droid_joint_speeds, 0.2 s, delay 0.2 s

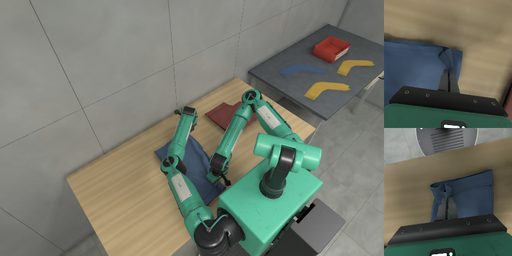R joints 91 22 -116 130 -106 70 -69, 348 -52 61, 0 0 -100, 0 100 0, 4. L joints 73 -12 -75 42 -121 85 53, 714 -137 79, 13 0 -99, 0 -100 0, 2. Torso joints 645. Base. Camera -88 454 1287, 51 -41 -76, -63 -78 -1

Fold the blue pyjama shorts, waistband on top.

[-0.06, 0.06, -0.07, 0.00, -0.12, -0.03, -0.02, 0.98, -0.06, -0.19, -0.04, -0.33, -0.02, -0.17, -0.09, 1.00, 0.000, 0.000, 0.000, 0.00]
